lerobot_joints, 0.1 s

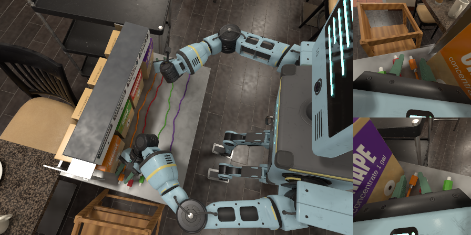R joints 100 27 -93 74 -150 97 113, 661 -317 856, 39 -70 -61, -87 -49 0, 32. L joints 100 24 -93 71 -149 99 114, 657 309 853, 34 72 -60, 90 -44 -2, 42. Torso joints 413. Base. Camera 498 291 1717, 0 -34 -94, -97 -24 9
{"right_j1.pos": 100.2, "right_j2.pos": 26.9, "right_j3.pos": -92.9, "right_j4.pos": 73.7, "right_j5.pos": -150.1, "right_j6.pos": 96.6, "right_j7.pos": 112.7, "right_grip.pos": 29, "left_j1.pos": 100.1, "left_j2.pos": 24.2, "left_j3.pos": -93.2, "left_j4.pos": 70.8, "left_j5.pos": -148.9, "left_j6.pos": 99.0, "left_j7.pos": 113.9, "left_grip.pos": 38, "t1.pos": 413.3, "forward.pos": 0.0, "left.pos": 0.0, "turn_left.pos": 0.0}

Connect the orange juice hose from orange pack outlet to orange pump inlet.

{"right_j1.pos": 101.3, "right_j2.pos": 25.7, "right_j3.pos": -96.2, "right_j4.pos": 70.8, "right_j5.pos": -148.5, "right_j6.pos": 93.8, "right_j7.pos": 113.9, "right_grip.pos": 29, "left_j1.pos": 101.2, "left_j2.pos": 22.8, "left_j3.pos": -95.9, "left_j4.pos": 67.4, "left_j5.pos": -146.9, "left_j6.pos": 96.1, "left_j7.pos": 114.5, "left_grip.pos": 38, "t1.pos": 413.6, "forward.pos": 0.0, "left.pos": -0.1, "turn_left.pos": 0.0}
